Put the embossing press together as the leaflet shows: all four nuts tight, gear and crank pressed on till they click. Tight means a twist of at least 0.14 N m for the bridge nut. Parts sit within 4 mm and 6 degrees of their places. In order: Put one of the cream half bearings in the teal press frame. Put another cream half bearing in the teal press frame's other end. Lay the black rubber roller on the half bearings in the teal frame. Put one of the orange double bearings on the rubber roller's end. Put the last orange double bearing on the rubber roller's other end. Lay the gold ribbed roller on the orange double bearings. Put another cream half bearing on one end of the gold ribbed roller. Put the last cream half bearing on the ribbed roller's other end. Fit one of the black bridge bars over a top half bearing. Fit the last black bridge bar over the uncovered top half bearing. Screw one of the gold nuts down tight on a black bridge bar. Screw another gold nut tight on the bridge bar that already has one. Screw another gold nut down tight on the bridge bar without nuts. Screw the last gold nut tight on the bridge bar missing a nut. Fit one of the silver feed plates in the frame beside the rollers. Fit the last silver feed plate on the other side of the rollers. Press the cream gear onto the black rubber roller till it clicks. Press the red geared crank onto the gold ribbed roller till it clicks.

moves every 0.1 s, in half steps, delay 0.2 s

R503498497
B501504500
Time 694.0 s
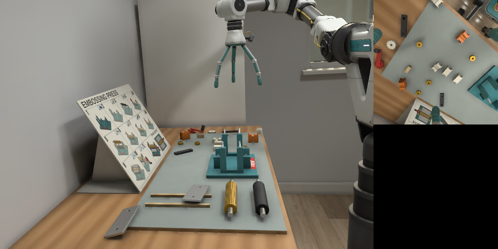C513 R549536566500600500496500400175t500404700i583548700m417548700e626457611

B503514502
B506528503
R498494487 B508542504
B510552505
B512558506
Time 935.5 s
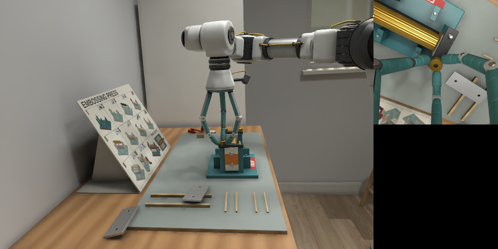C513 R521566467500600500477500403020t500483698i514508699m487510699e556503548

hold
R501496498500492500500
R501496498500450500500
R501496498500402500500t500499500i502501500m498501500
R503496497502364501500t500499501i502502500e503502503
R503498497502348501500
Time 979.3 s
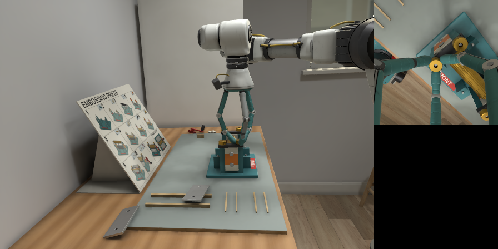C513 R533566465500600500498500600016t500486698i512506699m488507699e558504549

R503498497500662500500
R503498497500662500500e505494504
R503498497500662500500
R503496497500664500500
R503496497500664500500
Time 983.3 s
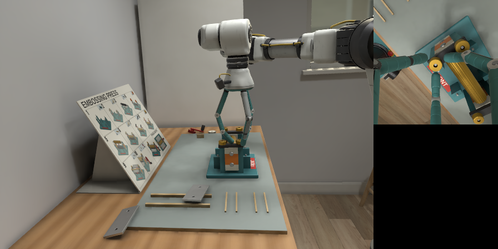C513 R533566465500600499464501593030t500479700i518511699m482511700e558504549

R501496496502338501500
R503496499500338500500
R503498499500338500500e507504504
R503498499500338500500t500503500i498499500m502498500
R501498496502338501500t500506500i496498500m504497500
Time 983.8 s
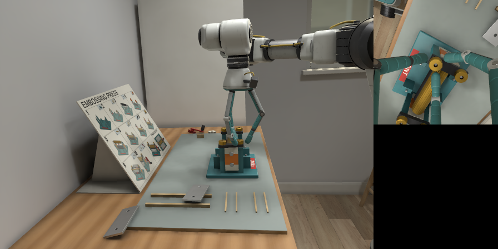C513 R533565465500600500400500509030t500479700i518511699m482511700e558505549

R501498496502346501500m504497500
R501498496502386501500i496498500m504498500
R503498499500442500500t500504499i497498499m504498499
R503498499500522500500t500509497i491495497m510495496e506498506
R501498498500588500500t500513495i486492494m515492493
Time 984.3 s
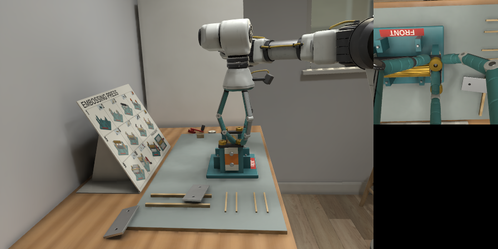C513 R533566465500600500437500422020t500484700i514508699m486508700e557506549

R501498496500634500500t500511496i488493495m513492495
R501496496500654500500t500508497i489495496m509493496e506492506
R501496496500660500500t500510497i487496496m510491496
R501496498500662500500t500512496i485495495m513490495
R501496498500662500500t500513496i483494494m515488494
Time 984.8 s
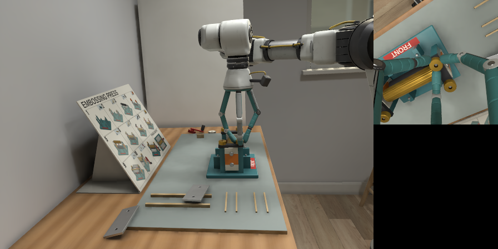C513 R533566465500600500403500477016t500486699i514506698m488508699e557505549

R501496498500664500500t500514495i482494493m516488493e506496506
R503496499500664500500
R503496499499664502500
R503496499499662502500i482495494m516488493e510490508
R503496499500662500500
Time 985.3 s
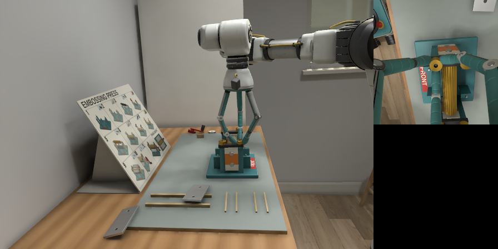C513 R533566465500600500436500577016t500486699i513506698m488508699e557504549

R503496499500664500500
R503496499500664500500
R503496499500664500500e506494506
R503496499500662500500
R503496499500664500500
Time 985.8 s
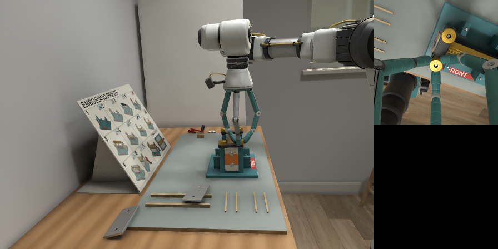C513 R533566465500600500542500591016t500486699i512506698m488507699e558503549

R503496499500664500500i482495493m516487492
R503496499500664500500e506494506
R503496497500662500500
R503496497500662500500
R503496497500662500500
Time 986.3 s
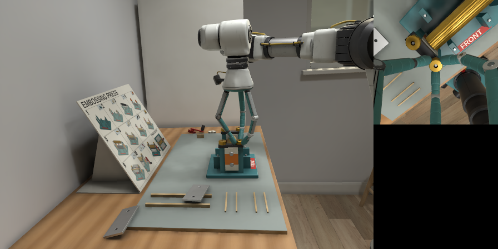C513 R533566465500600500600500502016t500486699i512507698m487507699e558502549

R503496497500664500500e505494504
R503496497500664500500
R501496496500664500500
R501496496500654500500t500510497i487496496m513490495e505494504
R501494496500610500500t500503499i495499499m504497499
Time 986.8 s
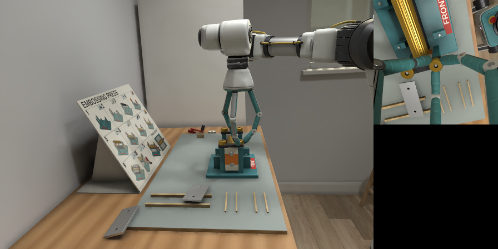C513 R533566465500600500546500411016t500486699i512507698m487507699e558501549

R501494496500560500500t500499500i501500500m499500500
Rt500499500i501501500m499501500
Rt500499500m498501500
Rt500498500i501502500m498501500
Rt500497500i502502500m497501500
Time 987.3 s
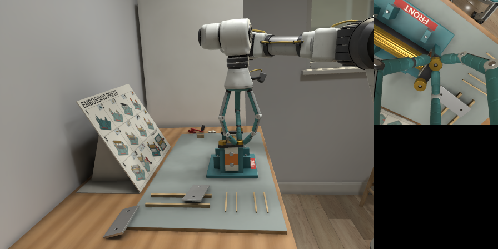C513 R533565465500600500489500401020t500484699i514508699m486508699e558500549

Ri502501499
Rt500498500i502501500m498501500
R503500499500492500500t500498500i502501500m499501500
R503500499500452500500i502501501m499501500
R503500499500408500500
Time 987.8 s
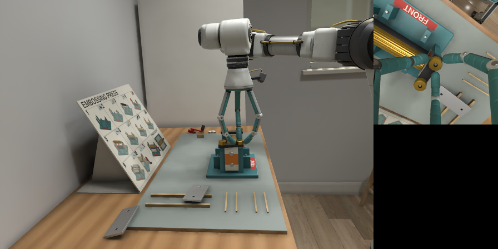C513 R533565465500600500489500401026t500480699i516510698m482509699e558500549

R503500499500372500500e506508506
R503500499500356500500
R503498499499348502500
R501498498501346503500e506504506
R501498498501346503500t500499500
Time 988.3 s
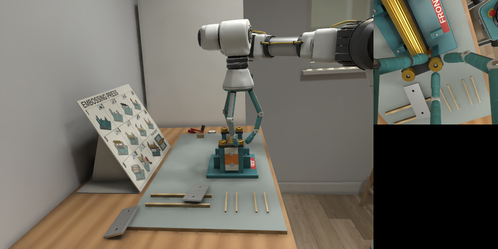C513 R533566465500600500554499416029t500479699i518511699m482510699e558501549

R501498498502346501500
R503498497502346501500
R503498499500346500500e507502504
R503498499500346500500
R503498499500346500500
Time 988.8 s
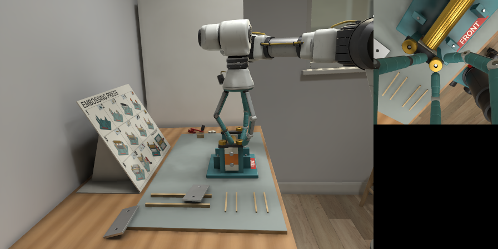C513 R533566465500600500600500506030t500478699i518511699m482510699e558502549

R503498499500346500500
R501498498499348502500
R501496496499348502500
R503498497501346503500e505502504
R503498497502346501500
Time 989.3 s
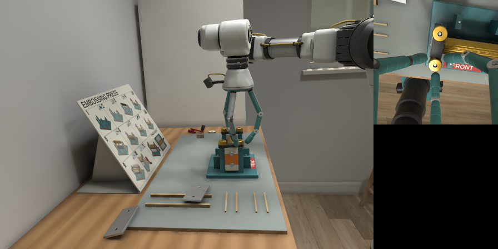C513 R533566465500600500544500590030t500478699i518511699m482510699e558503549

R503498497502346501500
R503498499500346500500
R501498498500346500500
R503498499500346500500i501500500e506504506
R501498498502346501500t500502500i498499500m502499500
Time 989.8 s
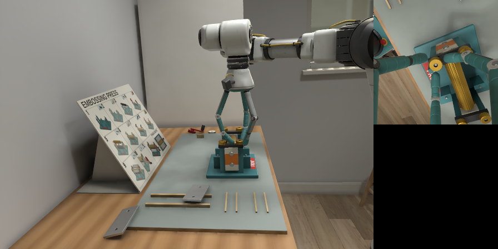C513 R533566465500600500443500582030t500478699i518511699m482510699e558504549

R501498498502346501500t500504500i497498500m504498500
R503498499502354501500m504498500
R503498497500394500500t500504500i496498500m504498500
R503496497500446500500t500501500i499499500m501499500
R501496496500516500500t500505499i493496498m507496498e505496504
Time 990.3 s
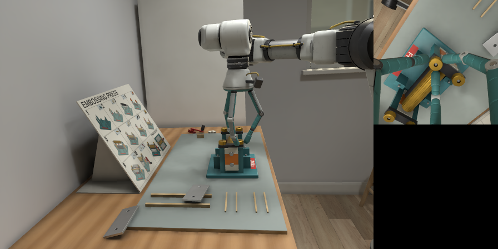C513 R533566465500600500400500494022t500482699i515509699m485508699e558505549

R501498498500574500500t500510497i486492495m515493495
R503498497500614500500t500508497i488493495m513494495
R503498499500630500500t500509497i487493495m512493495
R501498496500636500500t500510497i486493495m513493495e506494506
R501498496500638500500
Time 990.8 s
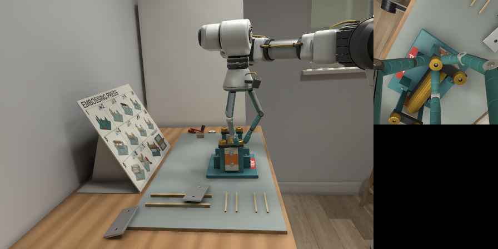C513 R533566465500600500402500519016t500485698i513507699m488506699e558505549

R501496498500640500500
R501498498500640500500t500510496i485492494m514492494
R501498498500640500500t500509497m513493495
R501498498500640500500t500511496i484491493m515492494e506494506
R501496498500638500500t500513496i482490493m518491493
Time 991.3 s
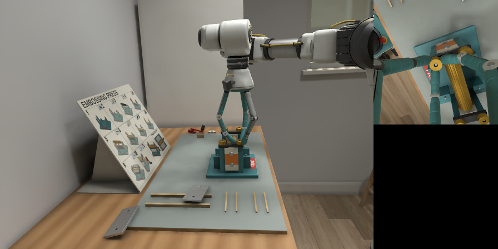C513 R533566465500600500459500591016t500485698i513507699m488506699e558504549

R501496498499636502500t500511496i484492494m515492494
R501496498499624502500t500513496i480493493m516488493
R503496499500610500500i480496493m515485492
R503496499500598500500t500513496i479499493m514482492
R503498499500592500500t500514495i477500492m515480491e508492507
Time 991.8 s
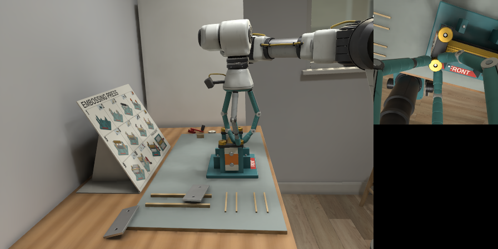C513 R533566465500600500547500588015t500486698i514502698m490510699e558503549

R503498497500590500500m516480491
R503496497500588500500m516480490
R503496497500588500500i478499492m516480491
R503496497500588500500i477500492
R503496497500590500500
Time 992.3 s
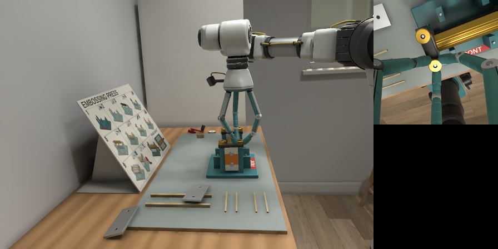C513 R533566465500600500590500544015t500486698i512504698m488509699e558502549

R503496497500590500500i476502492m515477490
R503496497500590500500i475504492m513474490
R503496497500590500500i475506492m512472490e505496504
R500498494500590500500i482497493
R497498495500590500500i495490497
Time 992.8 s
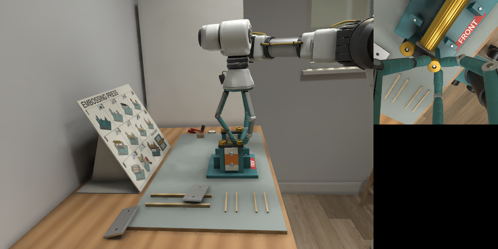C513 R533566466500600500599500484015t500485698i507509697m490510699e558502550

R499498497500590500500i496483496m511475491
R502498501500590500500t500516495i501486499m516485492
R502500501500590500500t500516495i497482497m515508498e508494507
R502500501500584500500t500515495i497482497m512510499
R504502501502562501500t500513496i497483497m512509499
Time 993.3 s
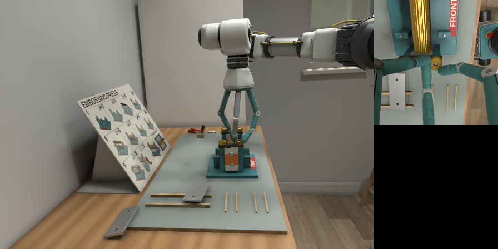C513 R533565465500600499572500430016t500486698i497513694m494487693e558501549

Rt500509498i499484498m509510501
Rt500507498i508490502m505511502
R508502501501504498500t500505499i511492503m503512503
Rt500503499i513493504m501513504
Rt500502499i515494504m499514504
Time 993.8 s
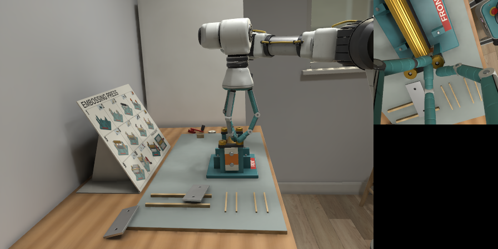C513 R532565465499600500545500411012t500487699i493511694m494490694e558500550

R508504501t500501500i513497504m499511503
Rt500498500i516499504m496508502
Rt500493500i521502505m491511502
Rt500490500i524503505m489512502
Rt500492501i524503506m492510502
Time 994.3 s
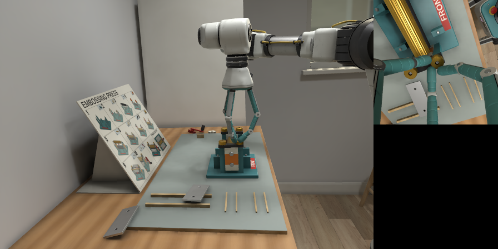C513 R532565465499600499544500410014t500485699i497512694m487500698e559500550

Ri518499503m496505501
Ri505498500
Ri500498500
hold
hold
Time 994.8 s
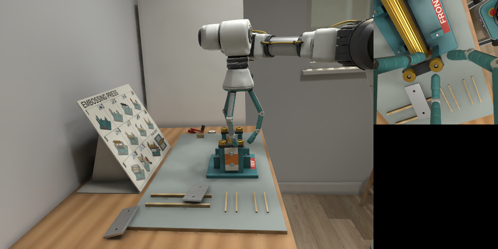C513 R533566465500600500545500411038t500475700i523513699m479512700e559500550

R501496496500456500500
R502496494500412500500
R502496494502376501500
R501498496502364501500t500503500i497498500m503499500e503502503
R501498498502358501500t500506500i492496500m505497500
R503498499500364500500i495497500
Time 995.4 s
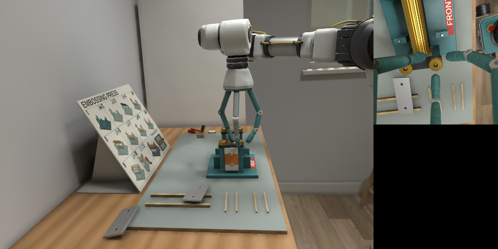C513 R533566465500600500573500432037t500475700i522512700m479512700e558501549

R503498499500400500500t500506500i495497500m505497500
R503498499500446500500t500501500i499499500m501500500
R503498499499502502500t500506499i492496498m507496498
R503498497499544502500t500512496i484491494m515492494
R501498496500572500500t500518493i477487490m522487491
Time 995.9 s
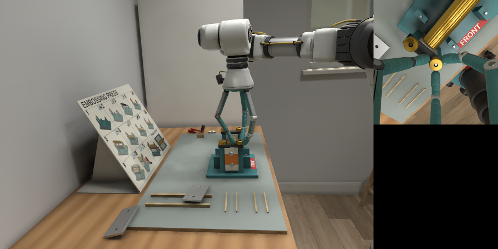C513 R533566465500600500600500504022t500483700i515509700m485509700e558502549

R501498496500582500500t500514495i481489492m517489493
R501496498500586500500t500510496i484493494m511490495e505494504
R503496499500588500500t500511496i481494493m510487495
R503496499500588500500t500513496i477494492m511484494
R504496499500588500500t500515495i474494491m514484493
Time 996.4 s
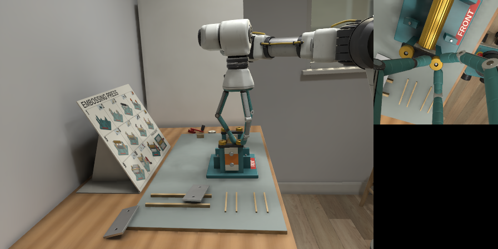C513 R533566465500600500593500464016t500486698i515504699m491510698e558502549

R503496497500586500500t500516494i474496490m516483491
R501496496500582500500i475500491m515481491
R501496496500560500500t500513495i477503492m512480492
R502496494500536500500t500513496i476505493m511478493
Rt500514496i474505492m511476492
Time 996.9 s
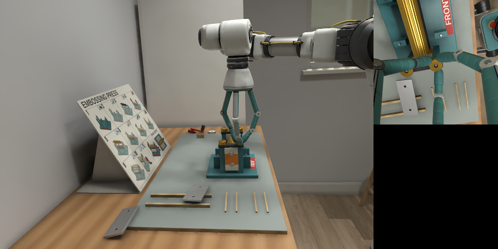C513 R533566465500600500557500418015t500487698i513500698m491511698e558501549

Rt500515495i473505491m512475491
Rt500514495i474506492m511475491
Rt501513496i476506493m510476492
R499496496500502500500i477506493m510478492
R499496496500520500500m512478492
